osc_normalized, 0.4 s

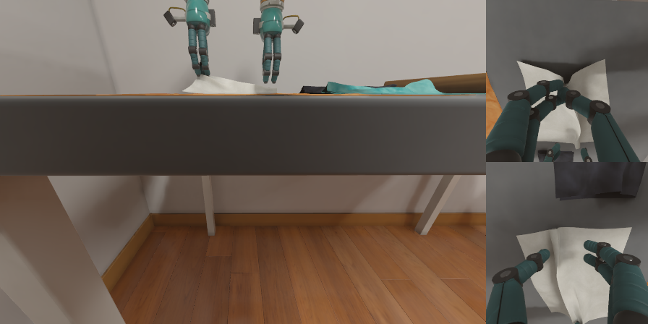R 709 -72 45, 6 0 -100, -100 -4 -6, 51, tips 0 -35 145, 12 33 147, -12 33 147. L 693 112 59, -1 -1 -100, 100 0 -1, 0, tips 0 -6 141, 12 -13 144, -12 -5 145. Base. Head 0 23. Camera 176 0 1, 92 0 -39, 0 -100 0

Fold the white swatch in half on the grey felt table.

[0.070, 0.014, -0.027, 0.007, -0.100, 0.001, 0.33, 0.000, 0.010, 0.007, 0.000, -0.016, -0.002, 0.000, -0.016, -0.002, 0.000, 0.000, 0.000, 0.000, 0.000, 0.000, 1.00, 0.000, 0.000, 0.000, 0.000, 0.000, 0.000, 0.000, 0.000, 0.000, 0.000, 0.000, 0.000, 0.000, 0.000]
